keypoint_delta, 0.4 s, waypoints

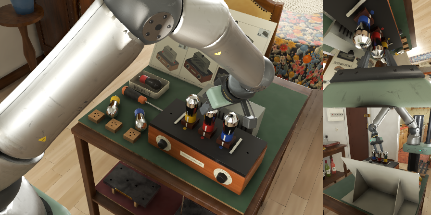R 158 598 674, -24 85 46, -90 -1 -44, 45. Camera 794, 2 67 75, 100 -3 0

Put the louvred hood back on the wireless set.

R510461538545515469517508507
